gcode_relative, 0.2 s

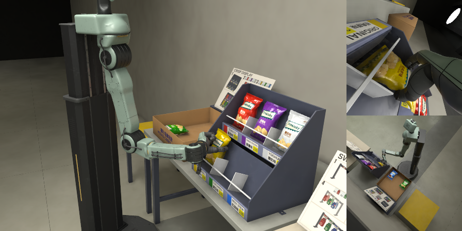R 487 267 906, 43 88 -21, -89 45 7, 73, tips 20 10 148, 30 102 151, 8 103 150, -13 49 78. Base. Camera 1146 -1014 1562, -56 76 -33, 81 59 -1

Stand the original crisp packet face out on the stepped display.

G91 G1 X-0.8 Y-0.9 Z-3.9 A-0.5 B0.0 C0.0 S70.6
